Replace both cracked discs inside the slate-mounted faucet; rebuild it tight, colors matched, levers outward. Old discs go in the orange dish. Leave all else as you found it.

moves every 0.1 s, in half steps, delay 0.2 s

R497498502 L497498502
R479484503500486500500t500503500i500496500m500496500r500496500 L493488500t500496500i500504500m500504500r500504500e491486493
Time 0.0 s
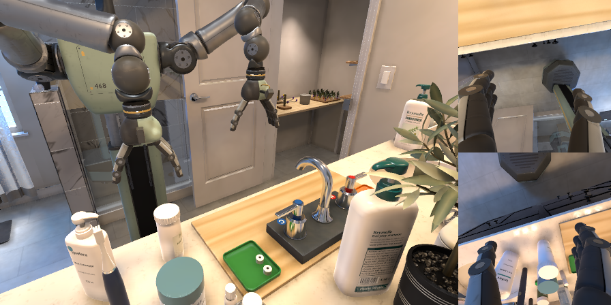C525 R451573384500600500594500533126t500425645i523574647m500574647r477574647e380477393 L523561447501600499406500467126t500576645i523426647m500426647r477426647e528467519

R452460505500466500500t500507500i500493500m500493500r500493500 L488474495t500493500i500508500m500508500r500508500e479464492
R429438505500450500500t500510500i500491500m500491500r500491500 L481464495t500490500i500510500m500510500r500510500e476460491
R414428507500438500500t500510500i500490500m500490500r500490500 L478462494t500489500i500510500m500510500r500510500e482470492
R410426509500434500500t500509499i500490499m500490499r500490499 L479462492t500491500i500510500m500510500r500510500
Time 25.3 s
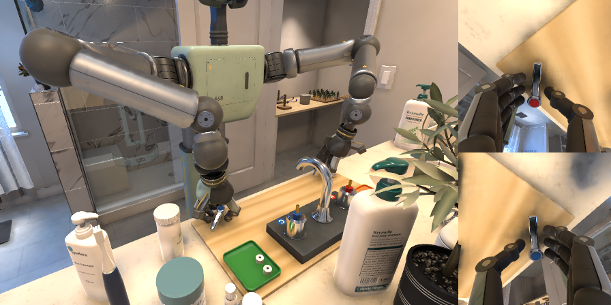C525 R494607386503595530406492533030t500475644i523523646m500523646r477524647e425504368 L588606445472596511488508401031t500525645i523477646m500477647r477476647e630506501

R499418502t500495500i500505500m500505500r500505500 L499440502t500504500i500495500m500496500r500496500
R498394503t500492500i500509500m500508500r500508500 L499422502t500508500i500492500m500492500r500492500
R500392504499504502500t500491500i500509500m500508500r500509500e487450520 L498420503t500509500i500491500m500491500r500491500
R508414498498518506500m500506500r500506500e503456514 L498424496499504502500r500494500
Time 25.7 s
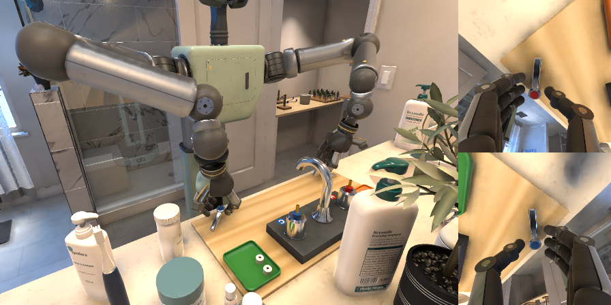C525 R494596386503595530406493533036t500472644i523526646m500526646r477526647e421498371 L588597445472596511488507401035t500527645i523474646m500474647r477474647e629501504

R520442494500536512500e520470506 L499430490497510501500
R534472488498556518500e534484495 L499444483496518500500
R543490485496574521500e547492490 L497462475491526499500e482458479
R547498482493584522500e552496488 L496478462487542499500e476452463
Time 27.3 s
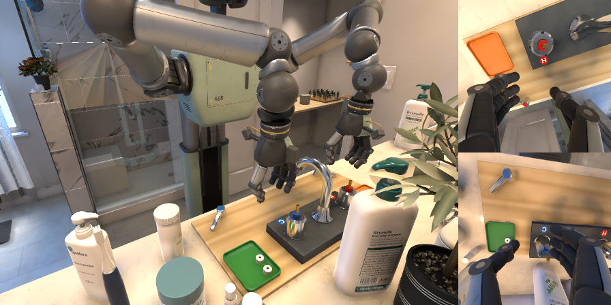C525 R529579372502600508584494554051t500465644i523534646m500533646r477533647e457487372 L586578408493600503400493495051t500535645i523467646m500467647r477467647e609479473

R543496485492584502500e547506508 L496498455495552492500
R535500489493568500500e539508506 L495498463496544495500
R524500492496550500500e531494510 L497498472496534495500
R511498498498526499500e518490509 L497498486498518496500
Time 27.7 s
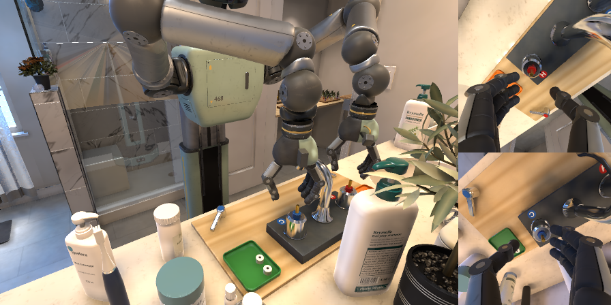C525 R539579368502600502600499493051t500465644i523534646m500533646r477533647e467486374 L585578397499600500407499537051t500535645i523467646m500467647r477467647e601477465

hold
hold
hold
hold
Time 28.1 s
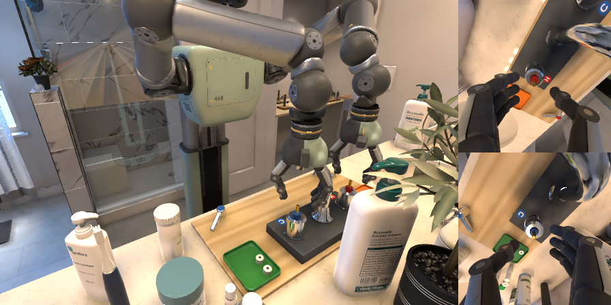C525 R541579367502600500597498476051t500465644i523534646m500533646r477533647e469485375 L585578394501600499412502548051t500535645i523467646m500467647r477467647e599476463

hold
hold
R499500502
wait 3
R496524502 L499526502
R493550503 L501552503
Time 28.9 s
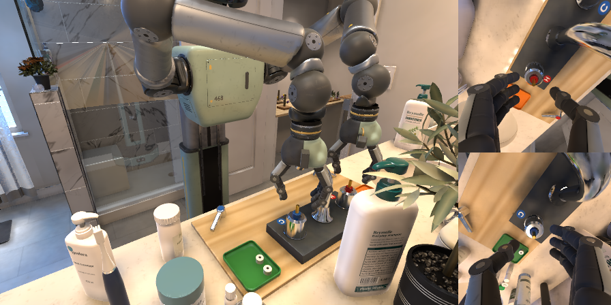C525 R541579367502600500597498477051t500465644i523534646m500533646r477533647e469485375 L585578394501600499412502548051t500535645i523467646m500467647r477467647e599477463

R494562501 L501564503
R499560502 L499560502
R499546502 L498546503
R498528503 L498528503
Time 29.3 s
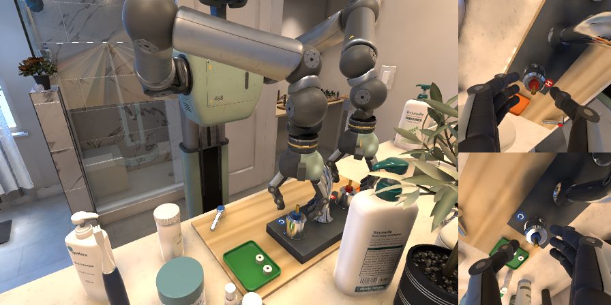C525 R541590367502600500597498477051t500465644i523534646m500533646r477533647e470492373 L585589394501600499412501548051t500535645i523467646m500467647r477467647e601483460

R498510503 L498510503
L498502503
hold
R499500502
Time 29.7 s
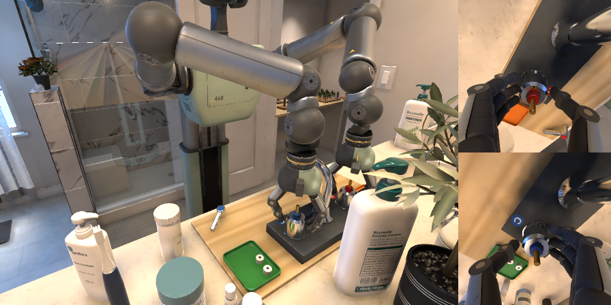C525 R541595367502600500597498477051t500465644i523534646m500534646r477533647e470494372 L585594394502600499412502548051t500535645i523467646m500467647r477467647e602486459

hold
hold
Rt500503500i500497500m500497500r500497500 L499498502t500497500i500503500m500504500r500504500
Rt500507500i500494500m500493500r500493500 Lt500493500i500507500m500507500r500507500
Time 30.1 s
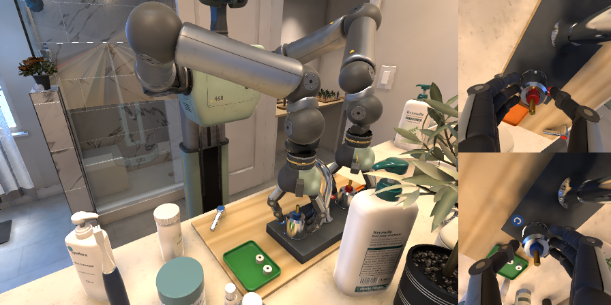C525 R541596367502600500597498477051t500465644i523534646m500534646r477533647e470495372 L585594394501600499412502548051t500535645i523467646m500466647r477467647e602486459

Rt500510500i500491500m500494500r500490500 Lt500490500i500510500m500510500r500510500
Rt500511500i500489500m500501500r500489500 Lt500488500i500511500m500499500r500511500
Rt500505501i500493501m500499500r500497500 Lt500496499i500501500m500503499r500502499
Rt500508498i500499500m500492499r500498499 Lt500486495i500503498m500510497r500504498
Rt500518493i500495498m500484497r500493497 Lt500477490i500508496m500519495r500509496
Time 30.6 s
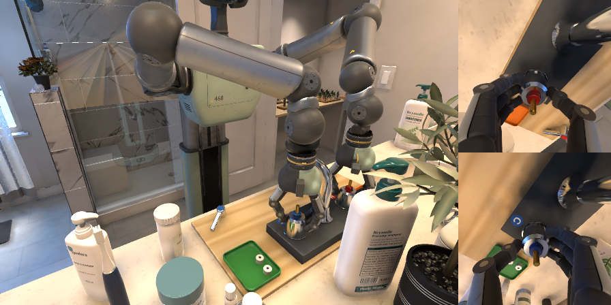C525 R540595367502600500597498477044t500472645i523524646m500533647r477523647e470495372 L585594394501600499412502548043t500528646i523477646m500468647r477477647e602486459

Rt500526488i500490495m500480495r500487495 Lt500474489i500510497m500520495r500511496
Rt500525489i500490496r500489496 Lt500473489i500511497m500523494r500512496
Rt500527489i500488497m500477495r500488497 Li500510498r500512497
Ri500489497m500477494
Lr500511497
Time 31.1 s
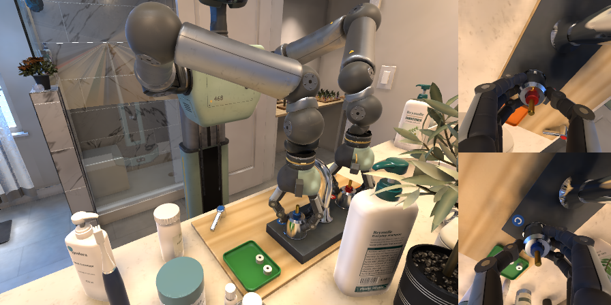C525 R540596367502600500597498477041t500474644i523522645m500532647r477521645e470495372 L584594394502600499412502548040t500526644i523479645m500468647r477479645e602486459

R501498503499500502500
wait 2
R501498503500492500500e507494504 L502498501500494500500
R502498501500482500500 L502498501500484500500
R502498501500470500500 L500496500500470500500
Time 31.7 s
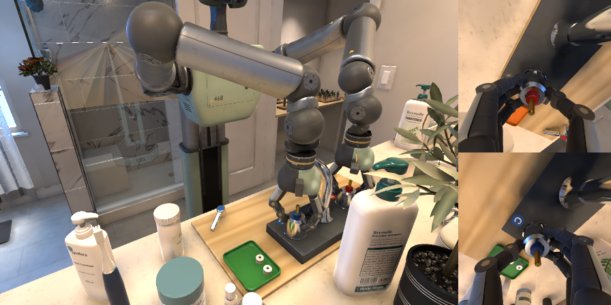C525 R540596367502600499597498477041t500474644i523522645m500532647r477520646e471494372 L584594394502600499412502547040t500526644i523479645m500468647r477479645e602486459

R502498501500458500500 L500498500500456500500
R502498501500440500500 L500498500500440500500
R502498501500424500500e513480513 L500496500500424500500
R502498501500408500500 L500496500498408499500
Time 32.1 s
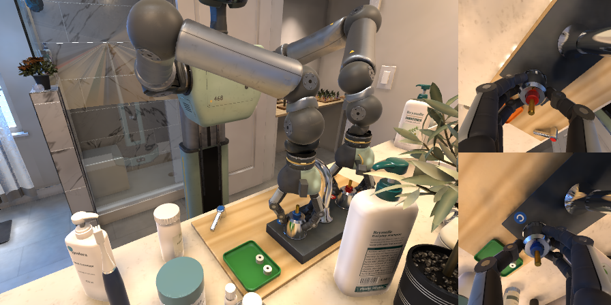C525 R540596367502600500600498502040t500474644i523522645m500532647r477520645e471492373 L584594394502600500403502523040t500526644i523479645m500469647r477479646e603488458

R502496504499396502500 L502496501498398499500
R502498504497390501500e513496506 L502496501500392500500
R502498504500392500500e507506500 L501498503500394500500
R501498506500392500500 L501496503499392497500
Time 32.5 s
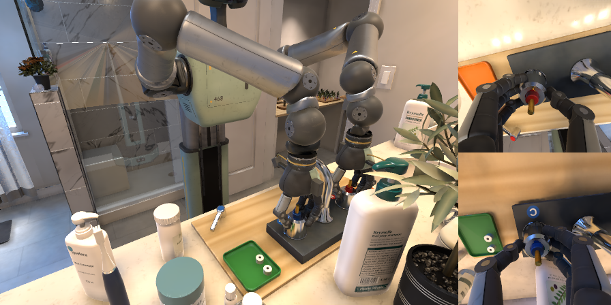C525 R541595366501600501574499567041t500474644i523521645m500532647r477520646e473488375 L585594393501600501411502454040t500526644i523479645m500469647r477480645e605494458

R501498506499392502500e514502504 L501496503499392497500e503518495
R501498506499390502500 L500496504500392500500e498504496
R498498506500392500500e509506501 L500496504500394500500
R498498506498392499500e508508498 L498496506498392499500e499502497
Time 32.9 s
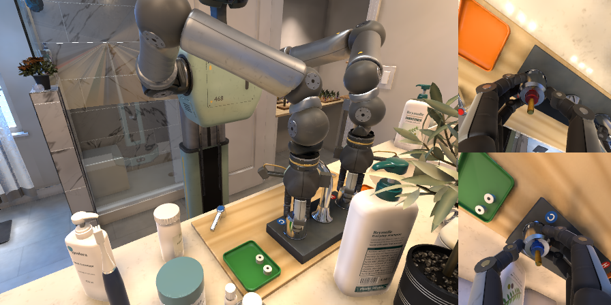C525 R541595366500600502503498600041t500474644i523521645m500532647r477520646e475487376 L585594393501600502472502404040t500526644i523479645m500468647r477480645e607497458

R498498506498392499500e510508499 L498496506498392499500
R498498506499394502500e511506502 L498496506500394500500e498500499
R497498505499392502500 L497496505500392500500
R497498505498392499500i500491497r500491497e508500503 L496496507501394498500e499502497
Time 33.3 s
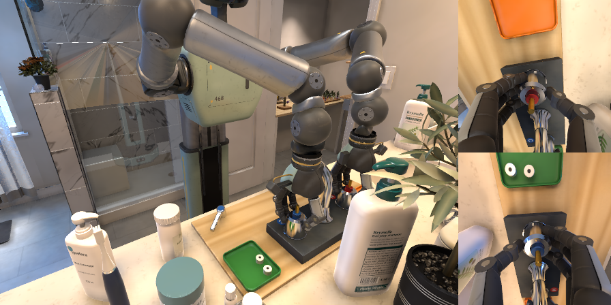C525 R542595366499600501429498571041t500474644i523521645m500532647r477520646e476488376 L586594393499600501550501414040t500526644i523479645m500469647r477480645e608497459

R497498505498392499500e504504500 L496496507500394500500e498500499
R495498504500394500500e503506499 L494498506501394498500e500504500
R495498504500392500500 L494496506501392498500e500502500
R495498504500392500500e501502498 L492496505500392500500e503506499
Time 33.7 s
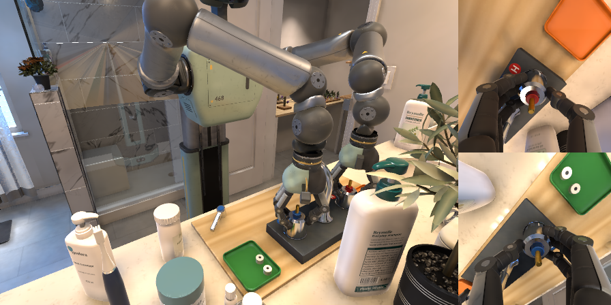C525 R542595367498600500400498497041t500474644i523521645m500532647r477520646e477488377 L586594394498600501597502477040t500526644i523479645m500469647r477480645e609498460

R494498501498392499500e498506496 L492498505498394499500e500500500
R494498501499392497500e496504495 L493498503501392498500e498502499
R496498500500394500500 L492496502501394498500e498502496
R496498500500394500500 L492496502500394500500e498502496
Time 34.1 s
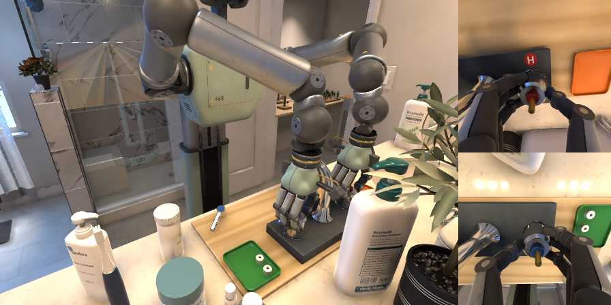C525 R542595368498600499434498425041t500474644i523521645m500532647r477520646e476487377 L586594394498600499583502555040t500526644i523479645m500469647r477480645e610498461

R496498500498400499500 L492496502498400499500
R498498499501436498500 L493498500501438498500
L496498500500476500500
L496498500500496500500
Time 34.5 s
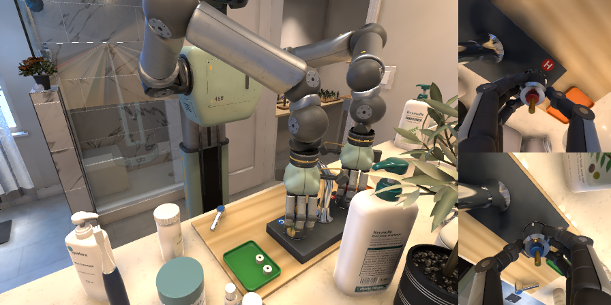C525 R541595368500600498501498400041t500474644i523521645m500532647r477520646e477483380 L585594395499600498524502597040t500526644i523479645m500469647r477480645e610500461

hold
Rt500521492i500493498m500482496r500493498 Lt500480493i500507498m500517496r500507498
Rt500507498i500498499m500494499r500498499 Lt500493498i500502499m500506499r500503499
Rt500499500i500501500m500501500r500501500 L496498500500504500500t500501500i500499500m500499500r500499500
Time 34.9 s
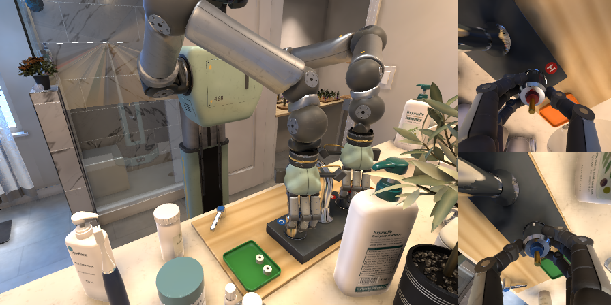C525 R541595368500600499506499400041t500474644i523521645m500532647r477520646e477483380 L585594395500600498519502598040t500527644i523479645m500469647r477480645e611500461

R500498500498502499500
Ri500501500m500501500r500501500 Li500499500m500499500r500499500
R500498500500502500500t500501500i500502500m500501500r500502500 Lt500500499i500499500m500499500r500498500
R500498500500504500500t500498500i500504500m500503500r500504500 L497498501500502500500t500502500i500496500m500497500r500496500
Rt500494500i500510501m500506500r500510501 Lt500506500i500491501m500494500r500490501
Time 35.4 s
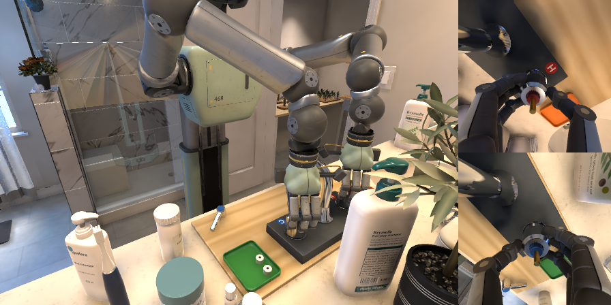C525 R541595368500600498506498400045t500471645i523522645m500534647r477521646e477483380 L585594394499600498521502598044t500529645i523478645m500467647r477478646e610500461

Rt500493500m500504500r500513501 L497498501500502500500t500506500i500491501m500495500r500488501
R499498502501502498500i500507501m500502500r500509501 Li500493501m500498500r500492501
R498498503500504500500t500498500m500499500r500504500 L498498503500504500500t500502500i500496500m500501500
R498498503500512500500m500498500 L500498504500512500500m500502500
